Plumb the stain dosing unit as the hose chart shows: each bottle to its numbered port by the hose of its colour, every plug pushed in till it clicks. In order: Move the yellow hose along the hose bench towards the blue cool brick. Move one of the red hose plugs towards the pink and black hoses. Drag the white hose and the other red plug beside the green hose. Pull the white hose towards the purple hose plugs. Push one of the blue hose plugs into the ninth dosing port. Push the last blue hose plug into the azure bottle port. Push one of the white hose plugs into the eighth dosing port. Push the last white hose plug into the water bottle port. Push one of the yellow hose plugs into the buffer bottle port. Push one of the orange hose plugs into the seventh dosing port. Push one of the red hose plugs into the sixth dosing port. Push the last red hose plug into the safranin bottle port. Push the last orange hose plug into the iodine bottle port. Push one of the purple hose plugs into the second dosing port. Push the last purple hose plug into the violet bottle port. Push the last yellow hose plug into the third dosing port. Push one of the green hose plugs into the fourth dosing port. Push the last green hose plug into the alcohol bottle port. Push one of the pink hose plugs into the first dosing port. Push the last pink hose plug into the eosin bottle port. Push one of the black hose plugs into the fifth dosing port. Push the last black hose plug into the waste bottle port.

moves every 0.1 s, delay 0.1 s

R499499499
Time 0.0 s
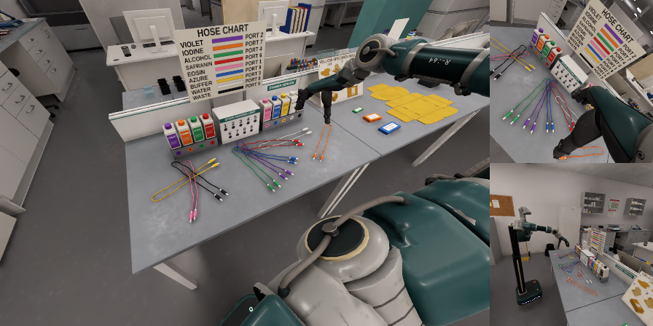C548 R556580381500600501435499576096t515488623i521606624m504606625r487607622l472604602e600521287 E459548

E510503
E535511
E566521
E590528
E593529
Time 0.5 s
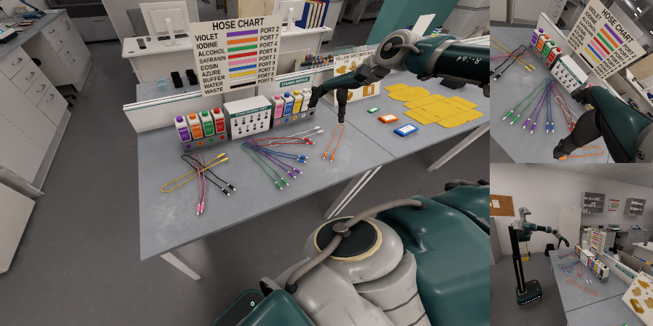C550 R572579374500600500443499582096t515488623i521606624m504606625r487607622l472604602e605520276 E465550

E574523
R499500499
hold
hold
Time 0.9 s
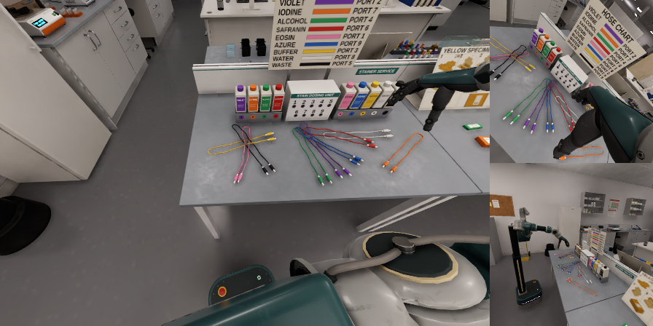C555 R615577344500600501473499596096t515488623i521606624m504606625r487607622l472604602e615518241 E484556

hold
hold
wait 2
R499497499
R499490499e501493501
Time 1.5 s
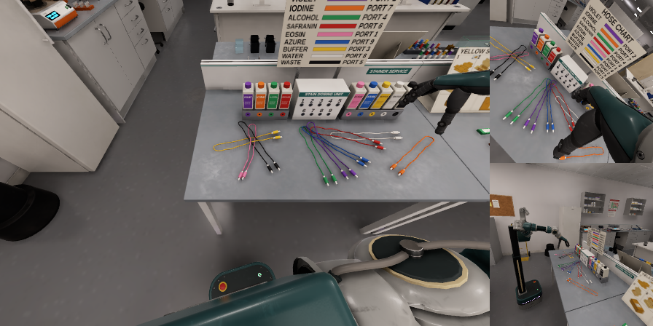C556 R617577342500600501475499597096t515488623i521606624m504606625r487607622l472604602e615518238 E485556

R499482499e501484501
R499477499e501479502
R498479499e501481502
R499484499e501487502
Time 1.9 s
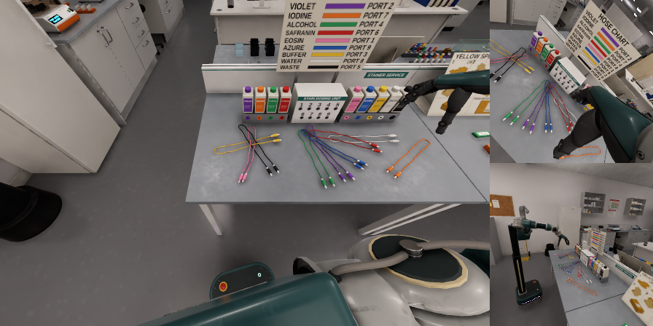C556 R617577342500600501475499597096t515488623i521606624m504606625r487607622l472604602e615519238 E485556

hold
hold
hold
R498499500
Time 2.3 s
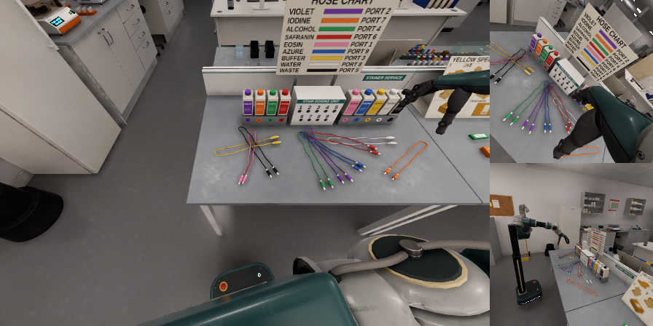C556 R617577342500600501475499597096t515488623i521606624m504606625r487607622l472604602e615518238 E485556

hold
hold
Ri499500500m500490500r500497501
Ri497500500m500466493r500476499l501488505
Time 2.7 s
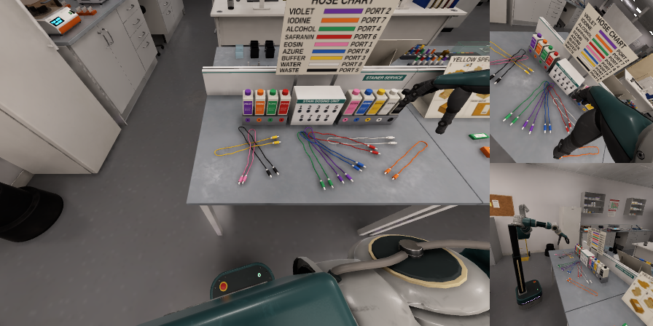C556 R617577342500600501475499597096t515488623i521606624m504606625r487607622l472604602e615518238 E485556

Ri495500500m501445471r501442481l504457504
Ri495500500m502451457r502440455l507437480
Rm501474462r503463450l506451456
Rr502489468l502479458
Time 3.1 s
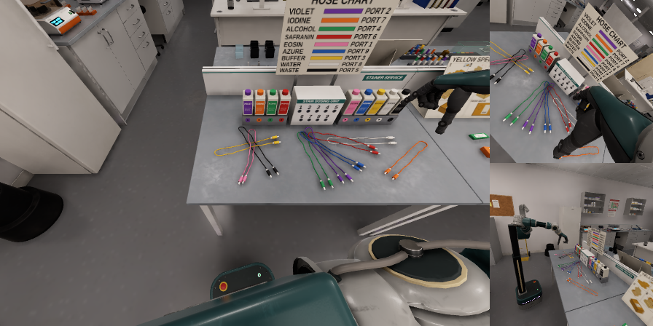C556 R617577342500600501475499597073t515488623i516605624m505547590r489543590l478547596e615518238 E485556

Rm501498493r501499489l500498477
Rm501499495l500500494
Rr500501495l501501496
Rm500500497
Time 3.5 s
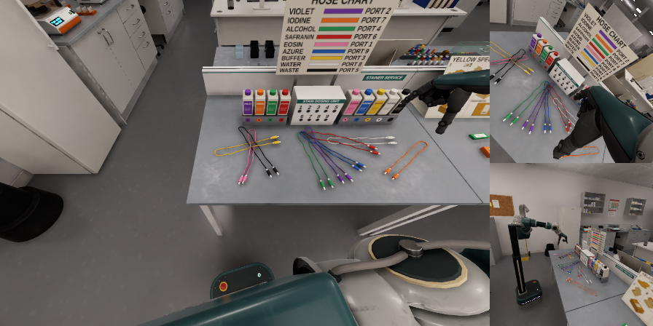C556 R617577342500600501475499597071t515488623i515605624m506543576r490539570l478538562e615518238 E485556

hold
hold
B501502502
B505510510
B511524522
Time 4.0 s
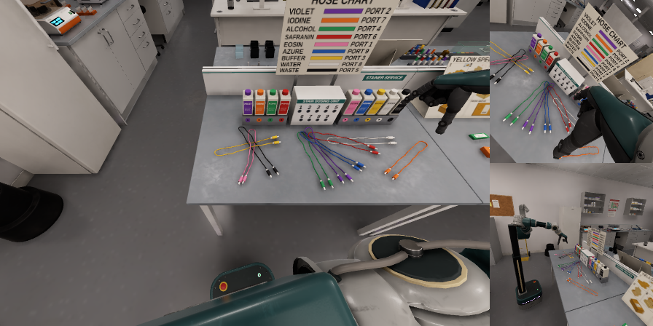C556 R617577342500600501475499597072t515488623i515605624m506543574r490540566l479539560e614518238 E485556

B518539535
B523550545
B525556551
B525557551
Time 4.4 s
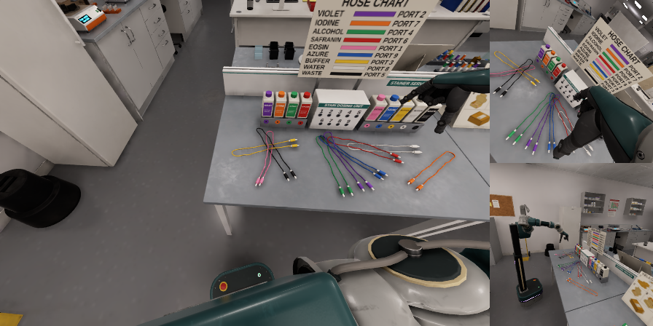C556 R616577342500600501475499597072t515488623i515605624m506543574r490540566l479539560e613517238 E485556

B523553547
B520544540
B514532530
B508518517
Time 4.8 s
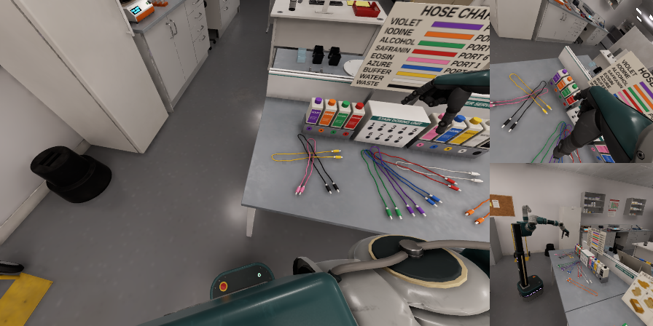C556 R618577341500600500475500597072t515488623i515605624m506543574r490540566l479539560e616518237 E485556

hold
hold
hold
hold
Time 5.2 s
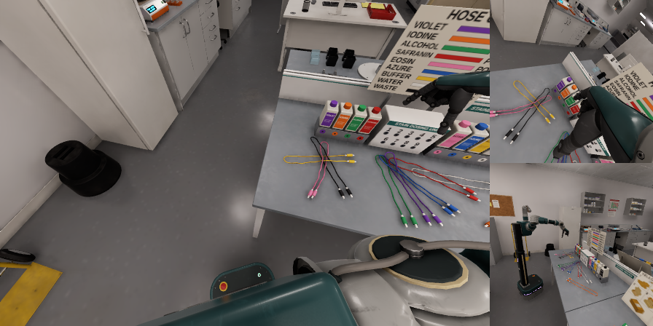C556 R618577341500600501475499597072t515488623i515605624m506543574r490540566l479539560e616518238 E485556

hold
hold
hold
hold
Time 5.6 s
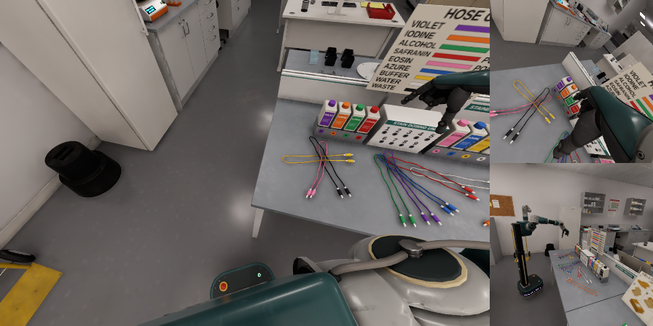C556 R617577342500600501475499597072t515488623i515605624m506543574r490540566l479539560e615517238 E485556

hold
hold
hold
hold
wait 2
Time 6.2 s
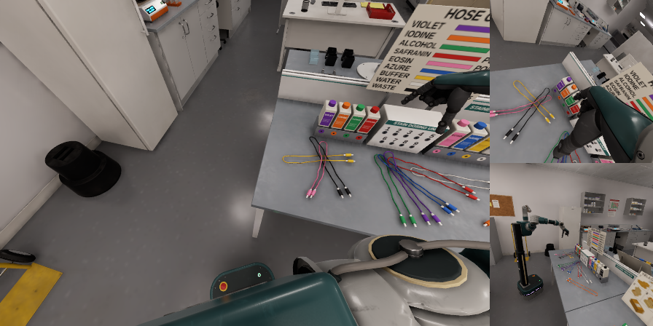C556 R617577342500600501475499597072t515488623i515605624m506543574r490540566l479539560e615518238 E485556

hold
R498500500
R493500504502499501500
R483502513504496502500e503506510
R471505523507493504500e504509517
R459507533510491507500e505512523
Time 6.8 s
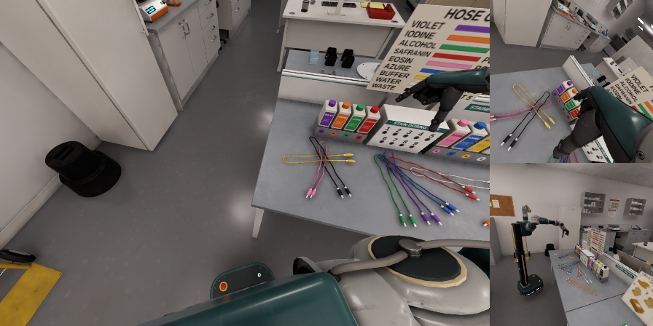C556 R613578346498600504472495596072t515488623i515605624m506543574r490540566l479539560e615518240 E485556

R448508539513491509500e507519527
R438508543516491512500e507523531
R431509544518492514500e506528535
R428509543519495516500e504532537
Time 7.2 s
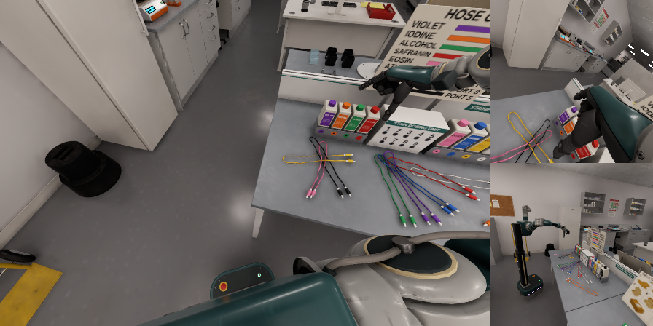C556 R591581362483596521462473589072t515488623i515605624m506543574r490540566l479539560e617524250 E485556

R428509540518499519500e503541536
R432510535516503520500e501547535
R440513530513509521500e499553531
R450518524509514520500
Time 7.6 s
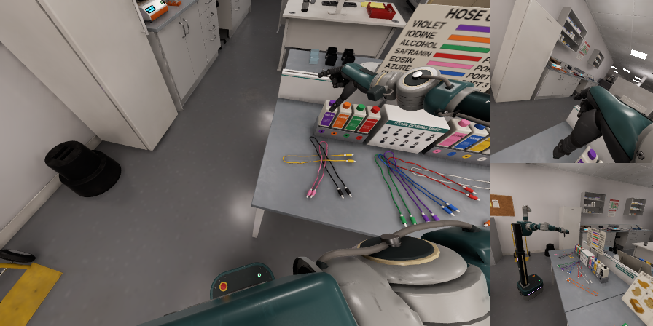C556 R563585379460582542472446579071t515488623i515605624m506543574r490540566l479539560e618538264 E485556

R460524519504519519500e493563521
R471533512498522517500e490563516
R481544503491523514500e488562508
R488550494487522511500e487559500
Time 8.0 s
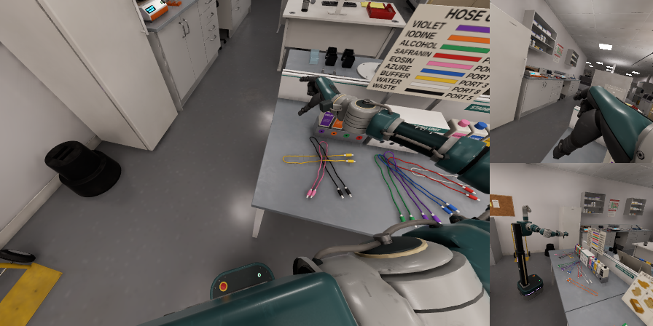C556 R549596386454569555508441580071t515488623i515605624m506543574r490540566l479539560e616561272 E485556

R493556483482521509500e486555494
R495558475479519507500e485549490
R495556469477515505500e485544486
R495552466477511503500e485538485
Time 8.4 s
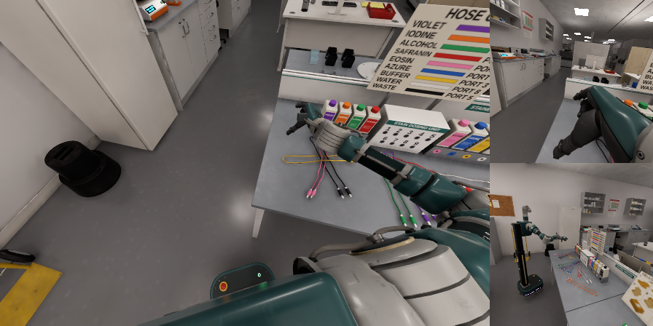C556 R547620379460578548538466586071t515488623i515605624m506543574r490540566l479539560e611583271 E485556

R495545465479508502500e487531485
R494536467481506502500e489524486
R495527472485504501500e491518489
R496518479489502501500e494512492
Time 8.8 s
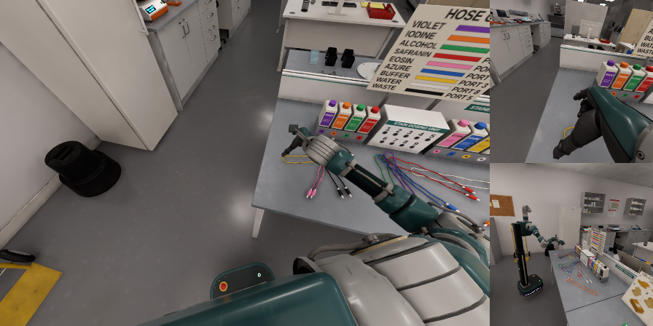C556 R545638365461587529548493587071t515488623i515605624m506543574r490540566l479539560e605597265 E485556

R497510488494501500500
R498504495
hold
R500499499500500500500
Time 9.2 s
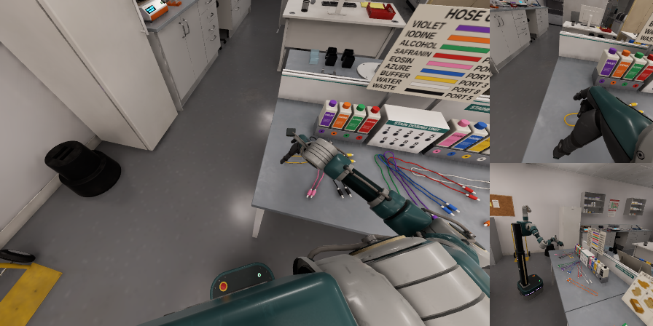C556 R544642361461589523549500587071t515488623i515605624m506543574r490540566l479539560e603601263 E485556

hold
hold
hold
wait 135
R499506499498510498500t500502501i500492502
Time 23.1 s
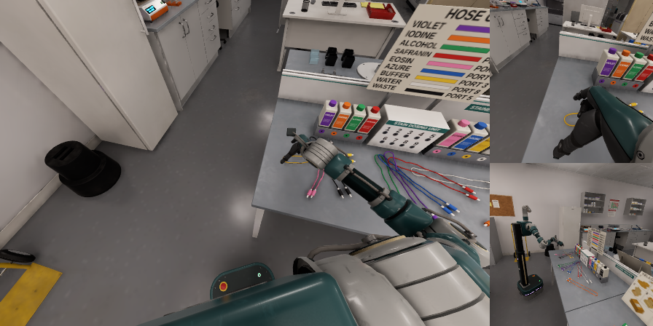C556 R544641361461589523549500587071t515488623i515605624m506543574r490540566l479539560e603601263 E485556

R500512498496520495500t500507502i500487502
R499514498494526494500t500512501i500484497
R499513499494528494500t500512501i500488494
R499514499493529494500t500509499i500490487
